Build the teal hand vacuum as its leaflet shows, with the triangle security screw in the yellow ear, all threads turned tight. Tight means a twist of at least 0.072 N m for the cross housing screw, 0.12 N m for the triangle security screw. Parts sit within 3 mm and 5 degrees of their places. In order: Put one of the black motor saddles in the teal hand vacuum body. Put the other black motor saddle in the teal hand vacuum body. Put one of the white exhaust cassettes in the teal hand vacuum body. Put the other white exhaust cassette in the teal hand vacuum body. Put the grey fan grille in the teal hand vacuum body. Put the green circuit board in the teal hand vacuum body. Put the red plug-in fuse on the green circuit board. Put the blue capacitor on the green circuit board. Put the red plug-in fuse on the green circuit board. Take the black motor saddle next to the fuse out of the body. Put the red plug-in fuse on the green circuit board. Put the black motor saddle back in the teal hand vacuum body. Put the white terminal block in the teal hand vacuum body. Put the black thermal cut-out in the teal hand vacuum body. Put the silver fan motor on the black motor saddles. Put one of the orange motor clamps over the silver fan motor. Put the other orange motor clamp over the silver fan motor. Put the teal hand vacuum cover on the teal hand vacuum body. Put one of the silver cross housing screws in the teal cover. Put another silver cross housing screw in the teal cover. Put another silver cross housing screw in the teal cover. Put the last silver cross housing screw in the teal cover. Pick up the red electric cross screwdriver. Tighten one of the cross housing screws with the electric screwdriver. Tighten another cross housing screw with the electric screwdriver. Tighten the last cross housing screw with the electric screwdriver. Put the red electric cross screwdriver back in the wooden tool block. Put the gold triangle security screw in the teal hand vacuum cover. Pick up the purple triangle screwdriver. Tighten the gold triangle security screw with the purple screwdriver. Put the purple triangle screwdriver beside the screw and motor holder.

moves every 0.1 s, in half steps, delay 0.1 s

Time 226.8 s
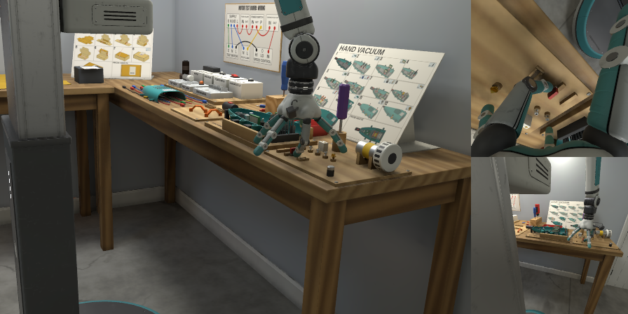C516 R540581543500600500469500595140t500496642i616462626m568593631r432593631l389464630e495427547

hold
R499500497
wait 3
R499498497
hold
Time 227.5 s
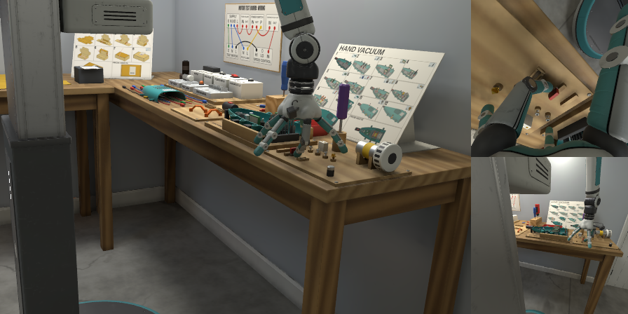C516 R540581543500600500469500595140t500496642i616462626m568593631r432593631l389464630e495427547

R499498497t500496502
hold
Rt500497502
R498500499
hold
Rt500499501
R500498500
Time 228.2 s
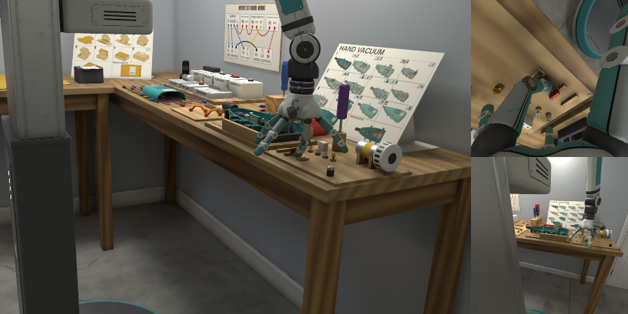C516 R540581542500600500469500595141t500495643i616462626m568593631r432593631l389464630e495427547

Rt500498501
R501498498
hold
R498498499
Rt500500499
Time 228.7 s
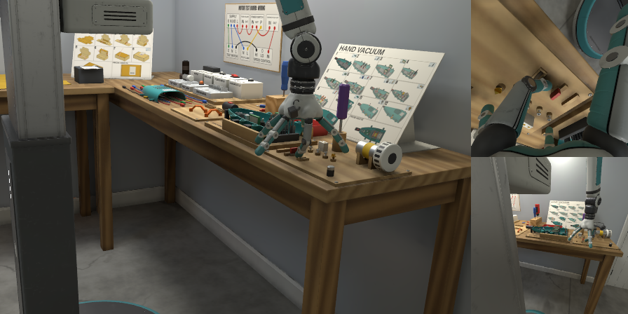C516 R540580542500600500469500595142t500494643i616462626m568593631r432593631l389464630e495427547

Rt500501500
hold
R497494501t500501500
R497488501
R498480499
R498476499
R498470499
